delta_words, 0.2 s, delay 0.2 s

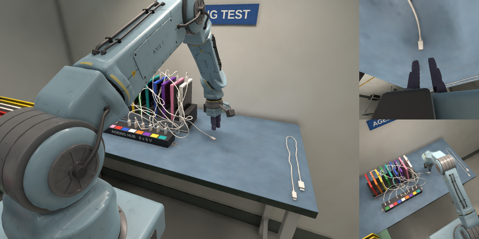R 142 403 731, 8 99 -8, 73 -1 69, 18. Camera 1271, 0 45 89, 100 0 0

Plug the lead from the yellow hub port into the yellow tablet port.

R left 1 down 31 away 1 tipnear 1 cw 6 tipright 1
